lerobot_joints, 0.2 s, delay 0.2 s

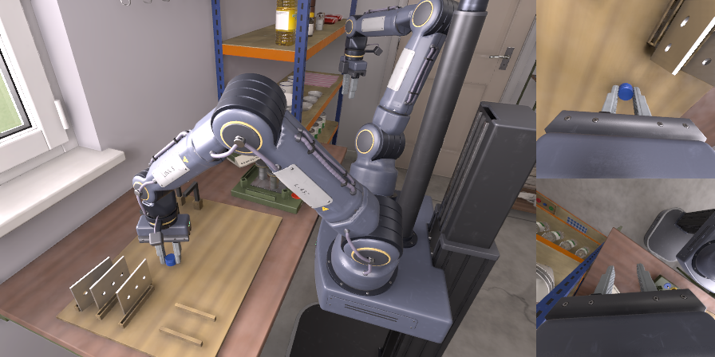R joints 46 -17 -5 101 -14 80 -85, 191 -483 1114, 0 0 -100, -58 82 0, 40. L joints 4 38 0 93 -26 50 -55, 506 254 885, 1 0 -100, 93 38 1, 25. Torso joints 514. Base. Camera 112 713 1482, 26 -80 -54, -95 -31 2
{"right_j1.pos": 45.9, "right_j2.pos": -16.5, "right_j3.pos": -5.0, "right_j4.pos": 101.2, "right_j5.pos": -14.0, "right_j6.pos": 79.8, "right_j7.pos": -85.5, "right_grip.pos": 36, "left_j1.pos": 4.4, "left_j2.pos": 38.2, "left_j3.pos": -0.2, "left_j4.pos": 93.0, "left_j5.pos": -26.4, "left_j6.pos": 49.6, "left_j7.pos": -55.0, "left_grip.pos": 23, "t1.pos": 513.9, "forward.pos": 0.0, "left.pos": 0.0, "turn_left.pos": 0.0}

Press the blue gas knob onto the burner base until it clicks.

{"right_j1.pos": 45.9, "right_j2.pos": -16.5, "right_j3.pos": -5.0, "right_j4.pos": 101.2, "right_j5.pos": -14.0, "right_j6.pos": 79.8, "right_j7.pos": -85.5, "right_grip.pos": 36, "left_j1.pos": 0.5, "left_j2.pos": 34.5, "left_j3.pos": 0.4, "left_j4.pos": 96.1, "left_j5.pos": -26.1, "left_j6.pos": 51.8, "left_j7.pos": -51.4, "left_grip.pos": 1, "t1.pos": 513.9, "forward.pos": 0.1, "left.pos": 0.0, "turn_left.pos": 0.0}
